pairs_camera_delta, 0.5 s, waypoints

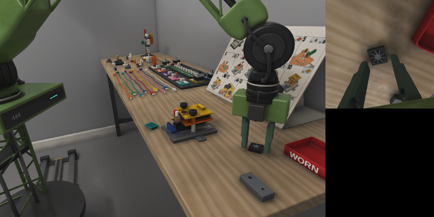R 224 96 528, 6 92 38, 83 16 -53, 40. Base. Camera 317, -7 -92 -38

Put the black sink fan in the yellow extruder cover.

position x=+0 y=+8 z=+2 rotation rx=+0.4 ry=+0.6 rz=-0.1 grip=-15 | base forward=+0 left=+0 turn_left=+0.0
